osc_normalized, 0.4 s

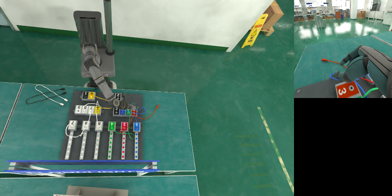R 514 341 141, -52 51 -68, 70 71 0, 11, tips 12 23 104, 13 56 105, 5 37 62. Base. Camera 1071 158 1366, -44 20 -88, 14 98 15

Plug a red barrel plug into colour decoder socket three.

[0.000, -0.009, 0.003, 0.000, 0.000, 0.000, 0.71, 0.000, 0.000, 0.000, 0.000, 0.000, 0.000, 0.000, 0.000, 0.000, 0.000, 0.332, 0.000]
